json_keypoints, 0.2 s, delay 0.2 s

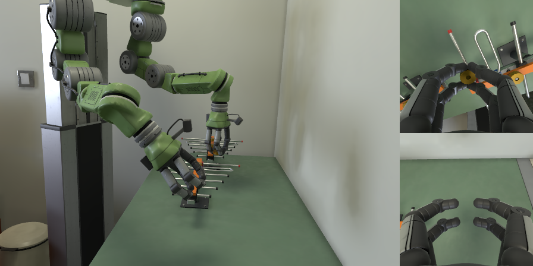R 607 -335 177, 63 29 -72, 42 -91 0, 22, tips 19 -19 131, 18 19 131, -18 19 131, -18 -19 131. L 456 110 139, 0 1 -100, -9 -100 -1, 0, tips 20 9 144, 18 -6 143, -18 -4 143, -18 7 143. Base. Camera 907 -942 444, -44 88 -20, 89 45 4
{"right": {"points": [530.7, -370.2, 262.4, 597.9, -315.8, 176.6, 615.7, -354.1, 176.6], "thumb": [18.5, -19.1, 130.7], "index": [18.4, 19.1, 130.9], "middle": [-18.4, 19.1, 130.7], "ring": [-18.4, -19.1, 130.8]}, "left": {"points": [455.7, 108.3, 259.0, 454.8, 99.6, 138.9, 456.5, 119.5, 139.1], "thumb": [19.7, 8.9, 143.9], "index": [18.4, -6.1, 142.8], "middle": [-18.4, -4.4, 142.7], "ring": [-18.4, 6.6, 143.0]}, "base": [0.0, 0.0, 0.000]}

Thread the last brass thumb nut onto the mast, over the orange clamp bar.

{"right": {"points": [530.9, -370.3, 262.3, 598.0, -315.8, 176.4, 615.9, -354.4, 176.4], "thumb": [18.5, -19.6, 130.6], "index": [18.4, 19.0, 131.0], "middle": [-18.4, 19.4, 130.5], "ring": [-18.4, -19.0, 130.9]}, "left": {"points": [452.3, 9.1, 266.2, 450.5, -0.5, 146.2, 454.7, 19.1, 146.2], "thumb": [18.2, -1.5, 138.8], "index": [18.4, 10.1, 134.5], "middle": [-18.4, 11.1, 134.3], "ring": [-18.4, -9.7, 135.1]}, "base": [0.0, -0.2, 0.000]}
